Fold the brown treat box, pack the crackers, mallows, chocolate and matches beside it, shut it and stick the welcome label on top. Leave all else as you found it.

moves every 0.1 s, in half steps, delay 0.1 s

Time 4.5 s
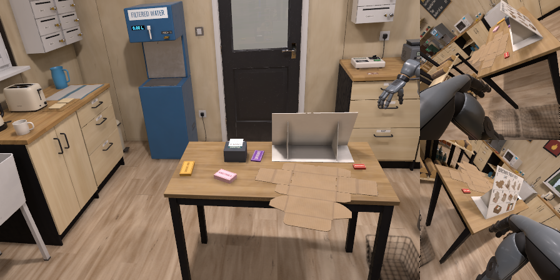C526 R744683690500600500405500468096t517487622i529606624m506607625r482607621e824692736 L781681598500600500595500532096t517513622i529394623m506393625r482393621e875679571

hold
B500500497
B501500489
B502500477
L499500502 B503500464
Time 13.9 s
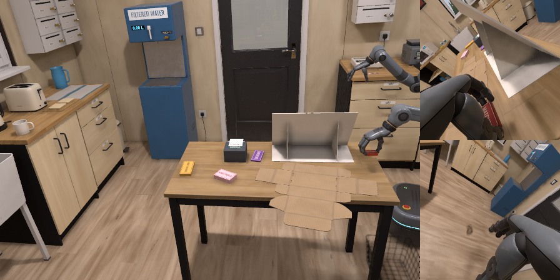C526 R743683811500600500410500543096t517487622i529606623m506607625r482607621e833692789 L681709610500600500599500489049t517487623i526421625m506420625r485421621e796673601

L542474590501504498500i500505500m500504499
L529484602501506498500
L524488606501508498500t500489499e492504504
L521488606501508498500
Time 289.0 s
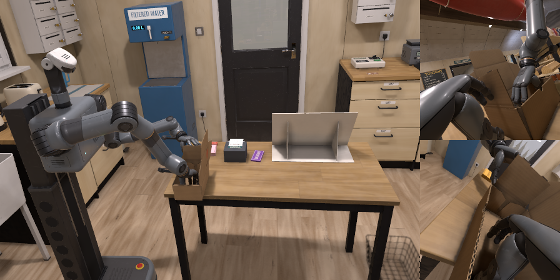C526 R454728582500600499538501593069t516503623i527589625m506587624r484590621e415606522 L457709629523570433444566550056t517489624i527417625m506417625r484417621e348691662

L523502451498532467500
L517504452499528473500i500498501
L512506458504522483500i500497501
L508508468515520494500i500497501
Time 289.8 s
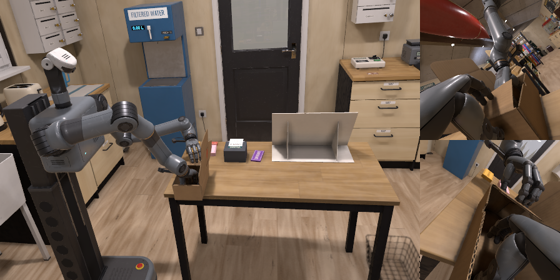C526 R454728582500600499538501593069t516503623i527589625m506587624r484590621e415606522 L461710615513578439480562576056t517489624i527416625m506417625r484417621e366689661

L502512488536516504500
L502512488536516504500
L502514491533514504500i500501500
L502512491531512503500
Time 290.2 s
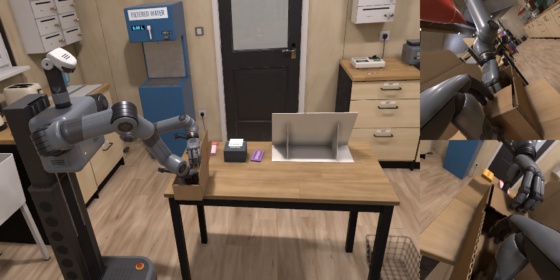C526 R454728582500600499538501593069t516503623i527589625m506587624r484590621e415606522 L460713613505592461488539591056t516489624i527417625m506417624r484417621e372685665

L501512493530510502500
L502512494529508503500
L502512494526508503500
L503510497516506503500
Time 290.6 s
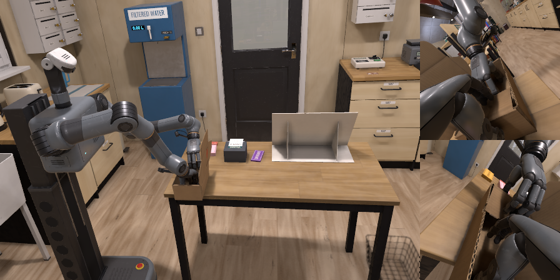C526 R454728582500600499538501593069t516503623i527589625m506587624r484590621e415606522 L460714613501598482495518598056t516490624i527417625m506417624r484417621e377681667

Lt501499500
hold
hold
L503508503503500500500t501500500i500504500r500505500
L503512505504500501500
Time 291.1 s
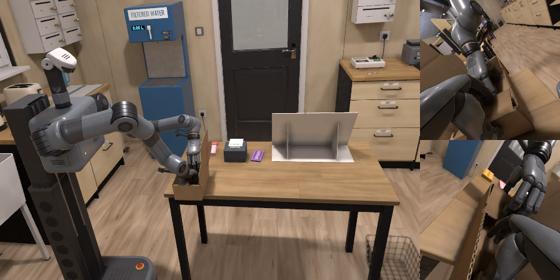C526 R454728582500600499538501593069t516503623i527589625m506587624r484590621e415606522 L460715613500599487496513599056t517489624i527417625m506417625r484417621e379680667

L505514507506500502500i500505500r500505500
L505512507507500501500t499500500i500505500m500501500r500501500
L505512507507500501500i499506500m500499500r500499500
L505514507507500501500t499499500i500501500m500501500r500501500
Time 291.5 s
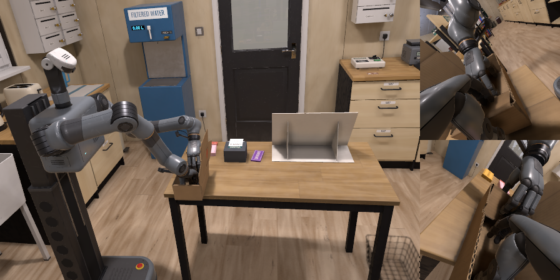C526 R454728582500600499538501593069t516503623i527589625m506587624r484590621e415606522 L460717614500599490497510599053t518489624i526422625m506418625r484420621e379680667

L505514507t500493500i500504499m500502500
L505512507504500501500r500501500
L505514507507500501500t501493499i500504499m500503499
L506512505507500501500t500495499i500505499m500503499r500501500
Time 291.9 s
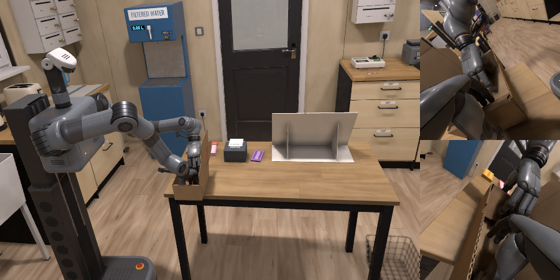C526 R454728582500600499538501593069t516503623i527589625m506587624r484590621e415606522 L460719615500600495497505600047t517485624i526424625m506419625r484420621e379680668

L506512505507500501500t500496500m500504500
L505512507507500501500t500497500i500505500
L504508508t500497500m500503500
L504504508t500497500i500504500m500503500r500501500
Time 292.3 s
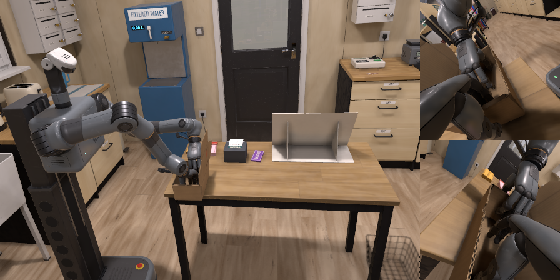C526 R454728582500600499538501593069t516503623i527589625m506587624r484590621e415606522 L460721616500600500496500600038t517480623i526428624m506423624r485421621e380679668

L505504507t500497500i500505500m500503500
L505504507t500497500m500503500
Lt500497500i500506500m500503500r500501500
Lt500495499i499506499m500504500
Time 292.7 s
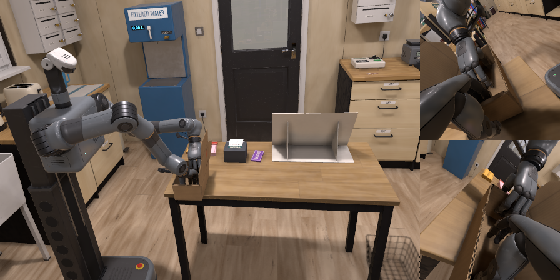C526 R454728582500600499538501593069t516503623i527589625m506587624r484590621e415606522 L460721617500600500497500600032t517476623i526430625m506425624r485422621e380679668

Lt500494499i499507499m500504500r500501500
Lt500494498i499508498m500505499r500501500
Lt500494499i499509498m500505499r500502500
Lt500494499i499510498m500505499
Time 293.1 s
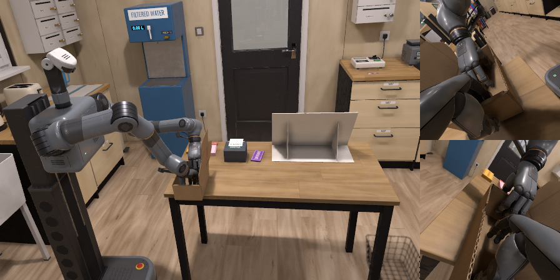C526 R454728582500600499538501593069t516503623i527589625m506587624r484590621e415606523 L460721617500600500497500600026t517471622i525431625m506427625r485422621e380679668

L503502505t501495499m500505499r500502500
Lt501494499i499511498m500506499r500502500
Lt501492498i499512497m500507498r500502500
Lt501491498r500502500
L504504508497500500500t501490497i499513496r500502500
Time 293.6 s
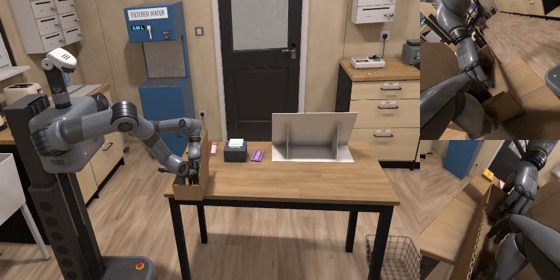C526 R454728581500600499538501593069t516503623i527589625m506587624r484590621e415606523 L460721617500600500497500600020t517468622i525433625m506429625r485425621e380679668

L505502509485500503500t501489497m500507498r500503500
L505502512472498505500t502489496i499514496
L505502512465498505500t502487496i499515496m500509498r500503499
L504502511468500504500t502487496i499516496r500504499
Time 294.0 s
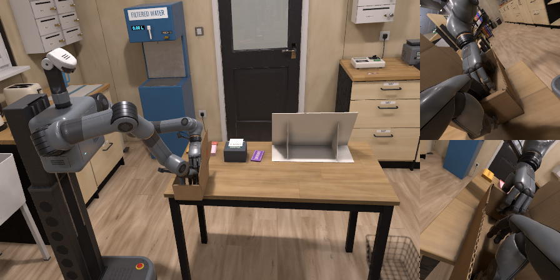C526 R454728581500600499538501593069t516503623i527589625m506587624r484590621e415606523 L460721618498599486496514599018t517466621i525434625m506430625r485426621e379680668

L503500505493500502500t502486495i499516495m500509497
L504500498521500497500t502486495i499515495m500508497
L502500494534500494500t502485495i499515495m500508498r500503500
L502500494534500494500t502484494i499515495
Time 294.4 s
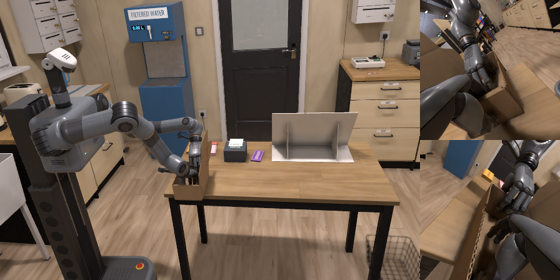C526 R454728582500600499537501593069t516503623i527589625m506587624r484590621e415606522 L460721618498599487496513599012t517464621i525438625m506434624r485429620e379680667

L504502498521500497500t503481493i499516495m500508498r500503500
L504502501t503479492
L503502503502500501500t503478491i499516494r500503500
hold
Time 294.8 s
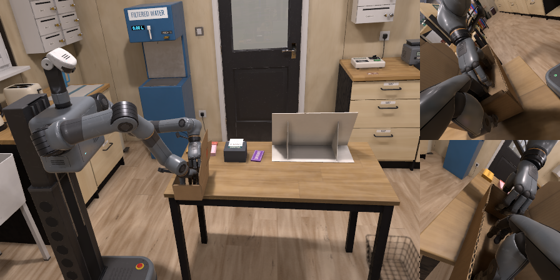C526 R454728582500600499537501593069t516503623i527589625m506587624r484590621e415606523 L460721618500600500496500600011t517465622i525440625m506436624r485432621e380679668

Lt503477491i499516494m500508498r500503500
hold
Lt503482493i499511496m500504499r500503499
L504500498503500500500t502489496i499508497m500502499r500502500
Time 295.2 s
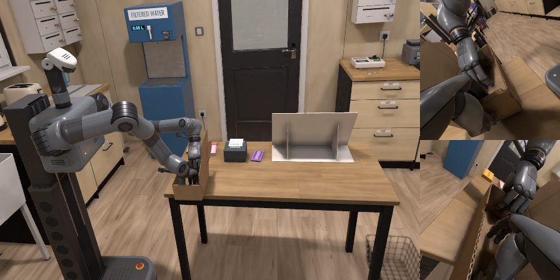C526 R454728582500600499537501593069t516503623i527589625m506587624r484590621e415606522 L460721618500600500496500600005t517462621i524443624m506439624r486434621e380679669

L504502495514500499500
L502504494525500498500t501490496i500506498m500501499
L502506494529500496500t501490497m500501500
L502508494532500496500t501489496
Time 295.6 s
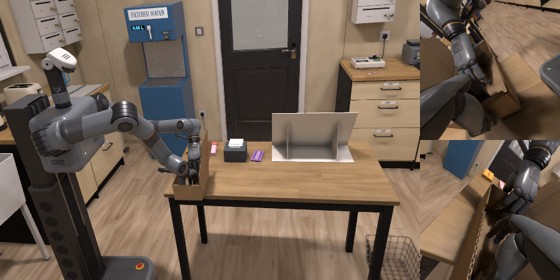C526 R454728582500600499538501593069t516503623i527589625m506587624r484590621e415606522 L460721618502599513496487599006t517464622i524443624m506439623r486435621e381678669

L502510494529500496500t502487495
L504514495524500496500t502485495i499508498m500502500
L503516497514500499500i500507499r500502500
L503516500507500501500t502486495
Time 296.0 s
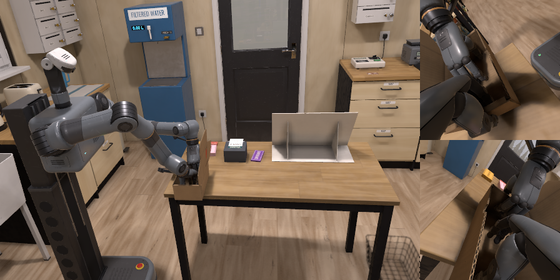C526 R454728582500600499538501593069t516503623i527589625m506587624r484590621e415606522 L460721617505595531495469595007t517465622i524444623m506439624r486436621e384676668

L504518501i500505498
L504520501
L503520503
hold
hold
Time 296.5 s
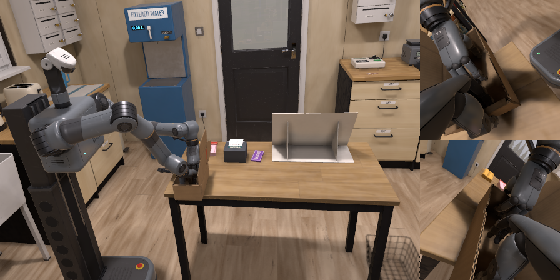C526 R454728582500600499538501593069t516503623i527589625m506587624r484590621e415606523 L460722617505594533495467594007t517466622i524445623m506440624r486437621e385676668

L503516505489500504500t501492498i500502500m500500501r500501500
L504512508476500506500t500500501i500500501m500501500r500501500
L504510511471500507500t500501500i500499500m500499500r500499500
L504506511469500506500t500502500i500499500m500498500r500497500
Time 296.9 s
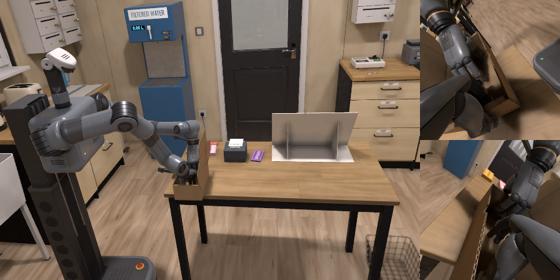C526 R454728582500600499538501593069t516503623i527589625m506587624r484590621e415606523 L460722617503597522496478597008t516467623i524444624m506440624r486438621e383677668

L504504511469498506500t500502499i500498499m500497499r500496500
R493528496 L504496511472498505500t500503500i500497500m500496500r500496500
L502470507482500503500t500509500i501487500m500491500r499492500
L505442504493500502500t500515501i502480500m500486501r499490500
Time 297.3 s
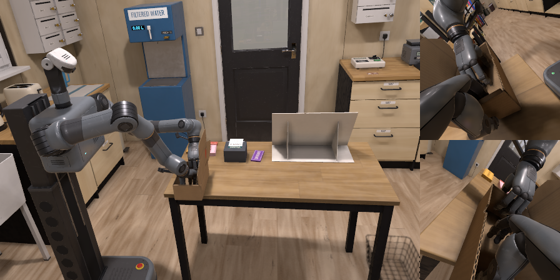C526 R454728582500600499538501593069t516503623i527589625m506587624r484590621e415606522 L460721618500600502496498600015t516470622i525441624m506436624r486433621e380678669

L506420505499496502500t500519501i502477500m500483501r499488501
L508412506499490502500t501513501i501485501r499489500
L508430512495480503500i501494501m500493500
L513456519492472504500
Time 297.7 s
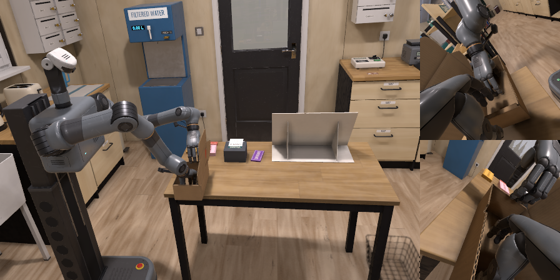C526 R454728582500600499538501593069t516503623i527589625m506587624r484590621e415606523 L461703619500600499491501600053t517487624i527417625m506419625r484420621e381675672

L515472523490466502500t500501500
L516474521490466502500
L515476523490466502500
L515474523490466502500
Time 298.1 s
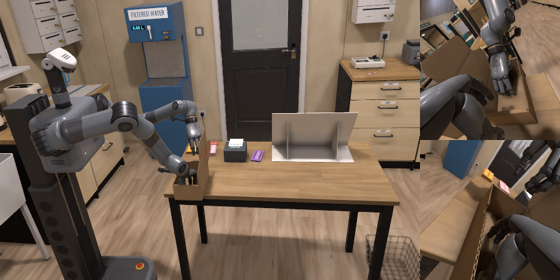C526 R454728582500600499538501593069t516503623i527589625m506587624r484590621e415606523 L462696623499600493469507595055t517489624i527418625m506418625r484418621e377675674

L515474523491466505500
L515474523492466504500
L515476523490466502500
L513476522490466502500
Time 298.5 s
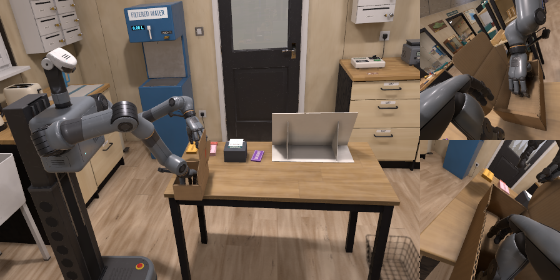C526 R454728582500600499538501593069t516503623i527589625m506587624r484590621e415606523 L465690628500599486445512583055t517489624i527418625m506418625r484418621e373675676

L516476521490466502500
L518476523492466504500
L522484524493466502500e492510494
L526488522495466503500
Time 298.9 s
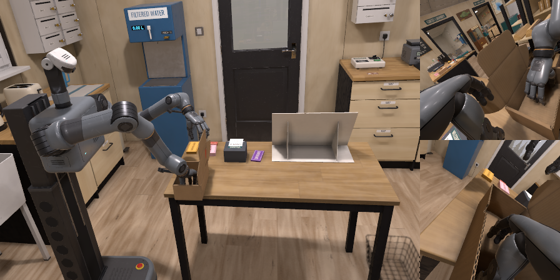C526 R454728582500600499538501593069t516503623i527589625m506587624r484590621e415606523 L467684632503598479426517565055t517489624i527418625m506418625r484418621e370676676

L534494515495466503500
L542502509495466503500
L548526496495468503500
L550550484496472502500
